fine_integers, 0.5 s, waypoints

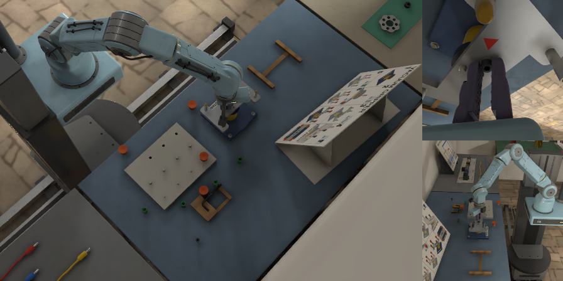R 293 -493 905, 1 1 -100, -78 63 0, 12. Base. Camera -267 -945 2387, 28 25 -93, 70 -72 2
29344,-49304,90549,-13556,28235,85,1183,0,0,0

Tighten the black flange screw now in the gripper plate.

29882,-49134,90438,3641,31176,177,43,26,3,0
